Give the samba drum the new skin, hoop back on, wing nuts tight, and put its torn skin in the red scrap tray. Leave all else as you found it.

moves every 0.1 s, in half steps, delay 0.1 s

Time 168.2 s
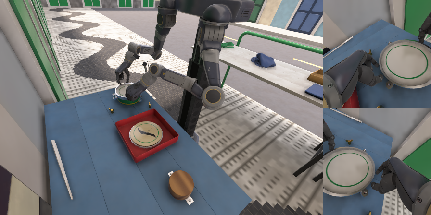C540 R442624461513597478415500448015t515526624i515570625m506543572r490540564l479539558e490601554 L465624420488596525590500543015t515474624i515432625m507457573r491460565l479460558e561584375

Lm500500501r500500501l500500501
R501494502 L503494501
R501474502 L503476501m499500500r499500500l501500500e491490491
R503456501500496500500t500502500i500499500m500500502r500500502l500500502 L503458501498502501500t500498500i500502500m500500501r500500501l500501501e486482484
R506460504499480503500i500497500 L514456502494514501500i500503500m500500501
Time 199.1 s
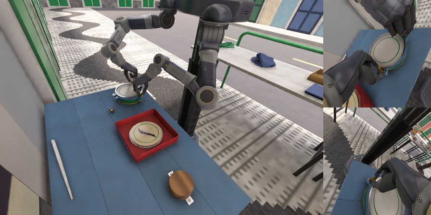C540 R455619465500600500597500525007t514531624i515563625m507544573r490540564l479540558e434550525 L475620429501600499600499493007t516469624i515437626m506456574r490460566l478461559e556585375

R503498501498592501500 L504498503503594501500i500501499
R501498502500582500500e522512580 L501496502503584501500
R501498502499578498500 L501496502503578501500i500502499
R503500501500578500500e527500571 L501496502503578501500e459470493
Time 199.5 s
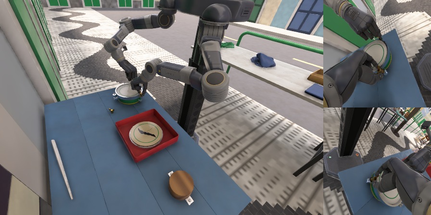C540 R455619465500600500594500466007t514531624i515563625m507544573r490540564l479540558e437553545 L476620429501600499578499437008t516469624i515436626m506456574r490460566l478461559e553561361

R503500501500580500500 L501496502500580500500t498499500
R501498502500580500500e526486561 L502496504501582502500i500503499
R501500502500578500500 L502498504503580501500
R503500501500576500500 L501498502502576499500
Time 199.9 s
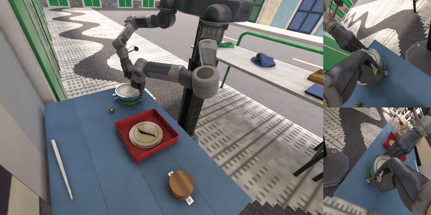C540 R455619465500600501552501415007t514532624i515563625m507544573r490540564l479540558e443552559 L475620429500600500522500402008t515470625i515437625m506456574r490460566l478461559e544558362

R503500501500574500500e522506534 L503498501500576500500i500502500e429494522
R504500500500574500500e542562533 L503498501500576500500
R503498501500576500500e554594525 L501498502500576500500
R503498501500580500500 L503500501500580500500t499498500
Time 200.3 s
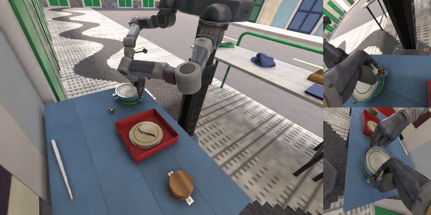C540 R456620465500600501499501400007t514531624i515563625m507544573r490540564l479540558e450555567 L475619429500600500465501406008t515470625i515438625m506456574r490460566l478461559e529557366

R502500499501588502500 L503500501498586501500e421484544
R499498498501596502500 L503500501498594501500t499497499
R497498499501604502500 L502500499500602500500e425472553
R500494500501590502500 L502494499500588500500
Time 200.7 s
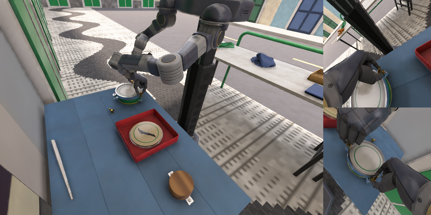C540 R455619465501600500436500423008t513531624i515563625m507544573r490540564l479540558e463579565 L475619430500600500414500449007t515469625i515438625m506456574r490460566l478461559e513554375

R503478501501536502500 L502478499500534500500
R503470501503476501500 L503468501500474500500t499498499
R503482501503430501500 L504478500500428500500e545504459
R505496502502404499500 L504494498500404500500t501501500i500499500e567514449
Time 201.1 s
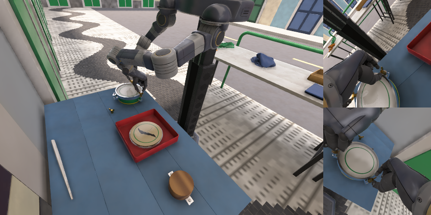C540 R455615465500600500428500431007t515532624i515563625m507544573r490540564l479540558e466588557 L475615430500600500409500459005t514467624i515439625m506456574r490460566l478461559e507551379

R504500503502400499500e457396558 L502500499500402500500
R501498502500406500500 L502500499500406500500
R500498500497412499500 L502500499500412500500e581516460
R499498498497414499500 L502498499501414502500
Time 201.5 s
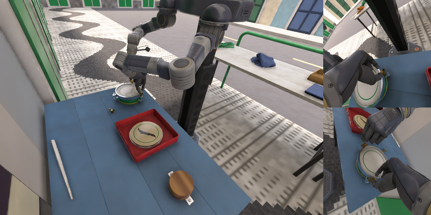C540 R455615465500600501492501400006t515532624i515563625m507544573r490540564l479540558e456567569 L475615429501600500460500408006t515468624i516438625m506456574r490460566l478461559e523554368

R497500499500414500500 L503498501501414502500e579506471
R500500500500410500500e466498452 L504500500500410500500
R504498500499404498500 L504500498500406500500
R504498500499408498500 L503498501500408500500
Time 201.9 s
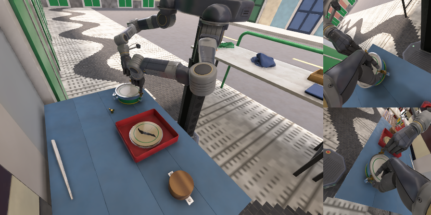C540 R455615465499600501547501412006t515532624i515563625m507544573r490540564l479540558e447557563 L475615429500600500517500401006t515468624i516438625m506456574r490460566l478461559e540555362

R502498499498414501500e461492426 L504498503500416500500e547506496
R502500499500418500500 L504500503500420500500e549554510
R503500501500418500500 L501500502500418500500e541582525
R503500501500416500500 L500498500500414500500
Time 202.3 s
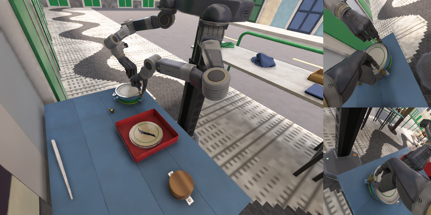C540 R455615465500600500595500468006t515532624i515563625m507544573r490540564l479540558e439557547 L476615430501600500578500438006t515468624i516438625m506456574r490460566l478461559e553559361

R501500502500410500500e474470408 L500500500498408501500
R501500502501400502500 L500500500498398501500
R500498500499394503500e488470400 L498498501498390501500
R501500502500394500500 L500500500497390499500
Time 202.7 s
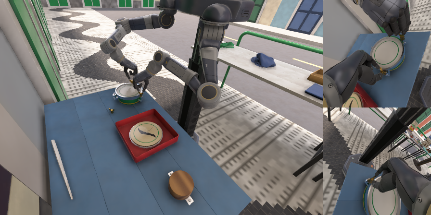C540 R455615465500600500592500538006t515532624i515563625m507544573r490540564l479540558e434552528 L475615430500600501600500505006t515468624i516438625m506456574r490460566l478461559e554578371

R501512502500436500500 L503514501497434499500
R501530502500496500500 L504532500497496499500
R503528501500550500500 L502530499497550499500e541458450
R503512501500588500500 L503514501499588498500e546418419
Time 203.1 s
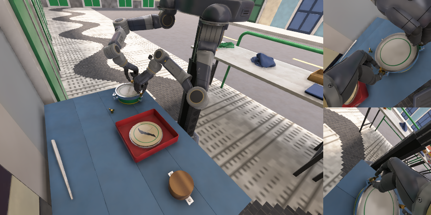C540 R455619465500600500577500564007t514532624i515563625m507544573r490540564l479540558e434551517 L475619430500600500594500534006t515468624i516438625m506456574r490460566l478461559e548590381

R503502501500602500500 L504504500499602498500e535394415
R501500502500600500500 L504502500500600500500
R501498502498592501500 L503498501502592499500t499500501
R501498502498580501500e524518579 L501498502502582499500t498500501
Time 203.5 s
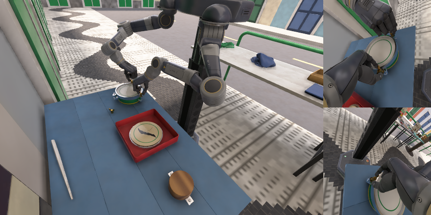C540 R455620465500600500600500495007t514531624i515563625m507544573r490540564l479540558e436557534 L476620429500600499593499463007t516468624i515437625m506456574r490460566l478461559e555569365

R503498501500572500500 L501498502501574502500
R503500501500570500500 L500496500501570502500i500502500e465450492
R503500501500572500500 L499498498500572500500
R501498502500572500500e533506562 L500498500502574499500e459504506
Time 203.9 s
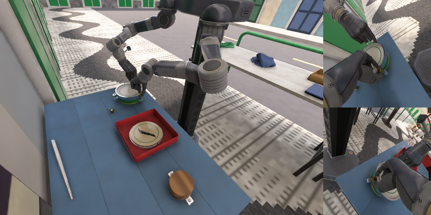C540 R455620465500600500582501443007t514531624i515563625m507544573r490540564l479540558e442561550 L476620429500600499560499420008t515469625i515437626m506456574r490460566l478461559e548550359

R500498500500576500500 L501498502502578499500
R501500502500584500500 L501498502501586502500t498500499i500502499e439518520
R503500501500590500500e550530550 L502498504501592502500i500503499
R503500501500590500500 L504498503500592500500t499500499
